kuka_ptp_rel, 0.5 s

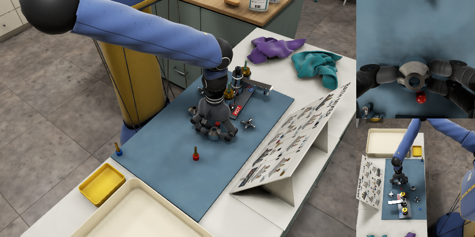R joints 95 32 -124 104 -58 -4 -37, 708 -174 27, 0 0 -100, -96 -30 0, 41, tips 0 -36 159, 15 28 160, -15 28 159. Torso joints 853. Camera 1189 -670 885, -54 39 -74, 64 76 -7

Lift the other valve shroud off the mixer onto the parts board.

PTP_REL {A1 -0.85, A2 -0.22, A3 -0.13, A4 -0.65, A5 0.47, A6 -0.47, A7 -0.37}
GRIP(26.7)
